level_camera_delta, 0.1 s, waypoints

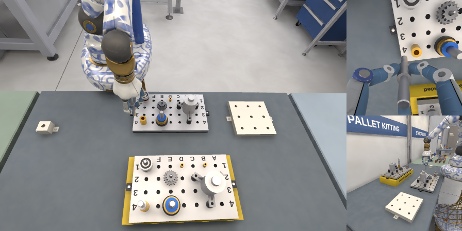R -128 514 360, -2 100 1, 80 2 -60, 16, tips 0 -16 146, 14 8 146, -14 7 146. Base. Camera 1525, 4 85 53, 100 -5 0

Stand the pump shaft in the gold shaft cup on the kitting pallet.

R520507503501498498486t500516492i479488486m521489487 B500499500
